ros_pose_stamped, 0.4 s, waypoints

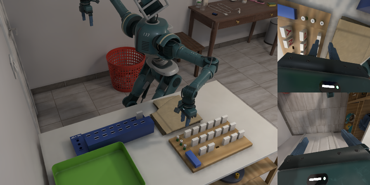R 381 -293 417, 0 0 -100, 0 100 0, 110. L 276 652 130, 0 -1 -100, -13 -99 1, 32. Base. Camera 1084 1366 1141, -45 -65 -61, -82 57 0
right_pose: {position: {x: 0.3808, y: -0.2932, z: 0.4171}, orientation: {x: 0.000, y: 1.000, z: 0.000, w: 0.001}}
right_gripper: {position: 0.1100}
left_pose: {position: {x: 0.2758, y: 0.6525, z: 0.1300}, orientation: {x: 0.998, y: -0.068, z: 0.001, w: 0.003}}
left_gripper: {position: 0.0320}
base: {forward: 0.0000, left: 0.0000, turn_left: 0.000}

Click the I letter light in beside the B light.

right_pose: {position: {x: 0.3809, y: -0.2937, z: 0.4170}, orientation: {x: 0.000, y: 1.000, z: 0.000, w: 0.000}}
left_pose: {position: {x: 0.2646, y: 0.6738, z: 0.1011}, orientation: {x: 0.998, y: -0.069, z: 0.001, w: -0.002}}
base: {forward: 0.0001, left: 0.0000, turn_left: 0.000}
